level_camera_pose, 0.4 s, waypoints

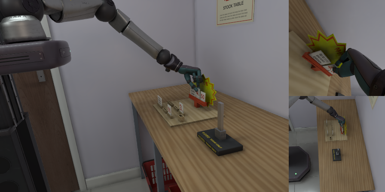R 241 270 933, 23 86 -46, 97 -16 17, 0, tips 15 37 125, 17 51 125, 6 45 62, -10 43 56, -22 42 51. Camera 1141, -3 29 96, 99 10 0
R560567483523586454597484517000t500500500i500500500m500500500r500500500l500500500

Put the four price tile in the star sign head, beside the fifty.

R561570484527585455596479517000t503513496i501494497r500499500
